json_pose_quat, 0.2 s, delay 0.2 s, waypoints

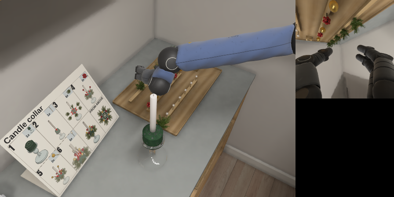R 863 -612 168, 47 -71 -52, 87 47 14, 72, tips 0 -48 176, 15 46 178, -15 47 178. Base. Camera 483 142 898, 32 -60 -73, -88 -47 0
{"arm": {"position": [0.863, -0.612, 0.168], "rotation": [0.447, 0.476, 0.731, -0.197], "gripper": 0.072, "thumb": [0.000, -0.048, 0.176], "index": [0.015, 0.046, 0.178], "middle": [-0.015, 0.047, 0.178]}, "base": [0.000, 0.000, 0.000]}

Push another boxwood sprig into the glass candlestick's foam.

{"arm": {"position": [0.903, -0.575, 0.100], "rotation": [0.424, 0.474, 0.724, -0.266]}}
